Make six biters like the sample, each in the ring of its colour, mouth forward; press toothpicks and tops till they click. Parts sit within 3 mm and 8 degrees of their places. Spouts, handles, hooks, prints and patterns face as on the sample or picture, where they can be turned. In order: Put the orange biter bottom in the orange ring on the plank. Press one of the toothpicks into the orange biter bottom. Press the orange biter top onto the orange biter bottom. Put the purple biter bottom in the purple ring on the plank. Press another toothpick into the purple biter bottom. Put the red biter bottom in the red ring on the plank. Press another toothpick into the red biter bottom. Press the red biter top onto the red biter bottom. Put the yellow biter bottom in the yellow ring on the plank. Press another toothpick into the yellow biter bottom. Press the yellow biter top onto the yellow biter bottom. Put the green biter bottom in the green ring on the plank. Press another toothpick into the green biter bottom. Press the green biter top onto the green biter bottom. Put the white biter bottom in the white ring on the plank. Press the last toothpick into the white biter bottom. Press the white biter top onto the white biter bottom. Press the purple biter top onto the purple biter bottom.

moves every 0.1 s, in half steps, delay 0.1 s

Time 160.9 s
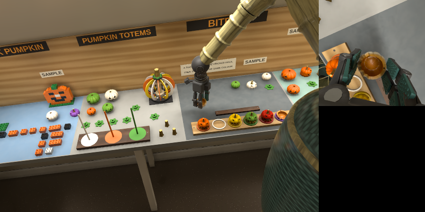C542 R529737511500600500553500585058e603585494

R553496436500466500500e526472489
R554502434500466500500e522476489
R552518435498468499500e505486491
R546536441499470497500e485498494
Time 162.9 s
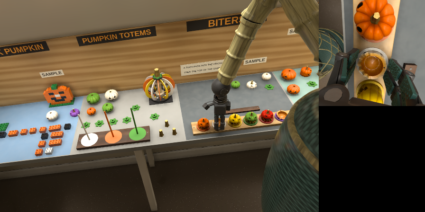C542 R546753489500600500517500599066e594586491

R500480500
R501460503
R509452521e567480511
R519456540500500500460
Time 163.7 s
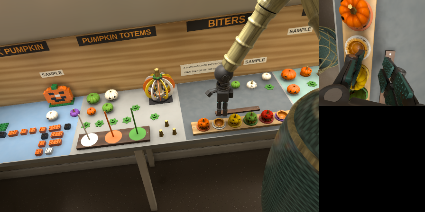C542 R553742504500600499517501599018e619584497

R527526556e528534524
R516534534e507528517
R506524515e495516509
Re495502502
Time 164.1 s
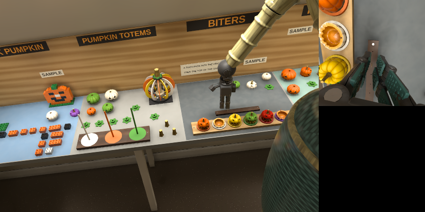C542 R558748515500600499517501599016e623591502

hold
hold
R498518499
R498534499
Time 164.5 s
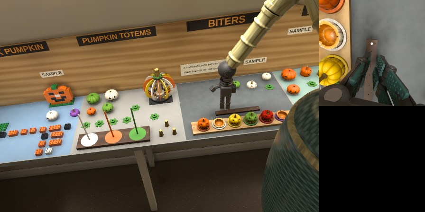C542 R558748515500600500517500599016e622591502

R500534500
R500520500
R501508498502500501500
R499502497e497504501
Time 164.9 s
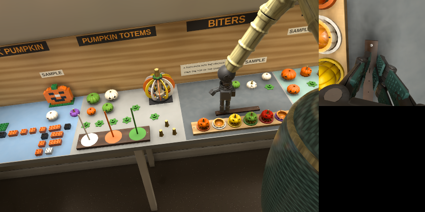C542 R558754515500600499517501599016e618594503

R498500499
R500500500500500500484
hold
hold
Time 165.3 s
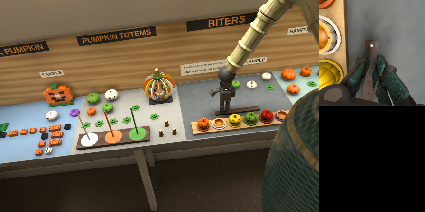C542 R558755515500600500517500599006e618594503

hold
hold
hold
R498466499
R496436495
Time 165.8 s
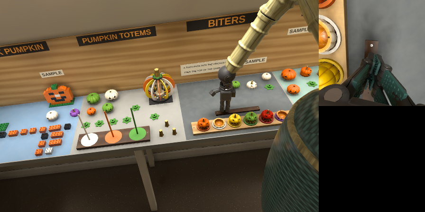C542 R558754515500600500517500599001e620592502

R478438474
R457458449e476468478
R445468438e457472474
R443466437e456470471
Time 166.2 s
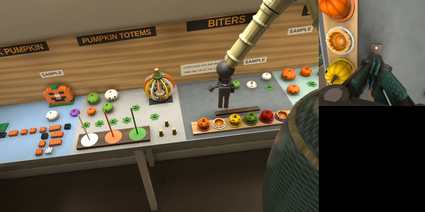C542 R550741506500600500517500599001e616584497

R453468445e463476475
R461474454
R479488475
R493496492
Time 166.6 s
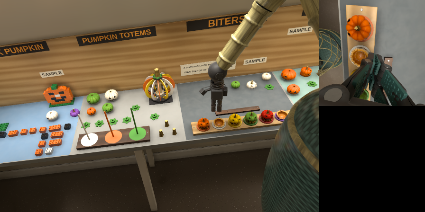C542 R542736497500600500517500599001e609579492

R500500500
hold
hold
hold
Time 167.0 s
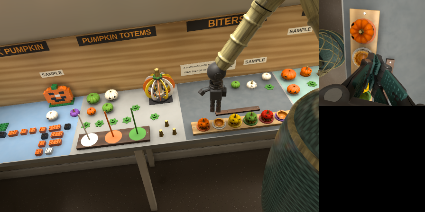C542 R542736496500600500517500599001e610580492

R498518499
R498536499
R498540499
R501534498
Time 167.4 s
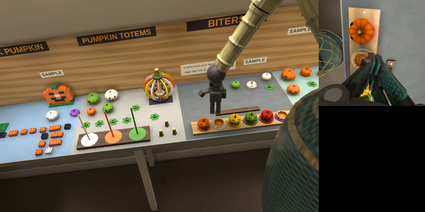C542 R542741496500600500517500599001e605583493

R501524498
R500516500
R500508500
hold
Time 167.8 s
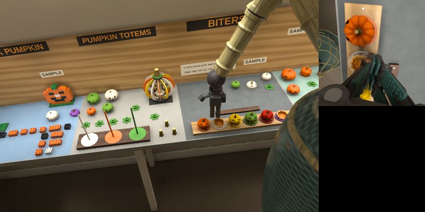C542 R542746496500600500517500599001e602585494

hold
R500506500e502508505
R500514500
R500516500
